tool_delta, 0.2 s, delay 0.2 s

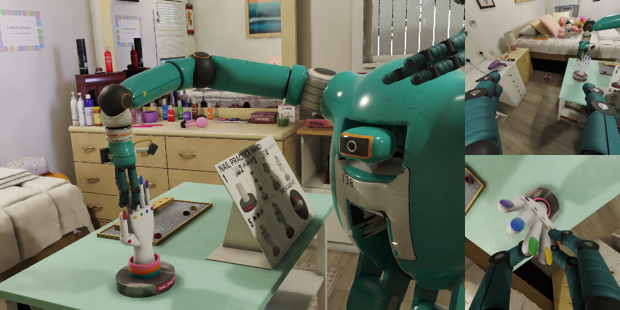R -260 344 1047, 0 100 4, 45 3 -89, 2, tips 0 -12 145, 12 17 147, -12 -2 143. L 246 55 701, -93 37 2, 9 15 99, 126, tips 0 75 145, 12 -74 147, -12 -74 147. Base. Camera 564, -1 23 97, 100 5 0

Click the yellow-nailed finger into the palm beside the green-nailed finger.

R501498464500500500520t500493500i500507499m500518503 L500500500500500500500
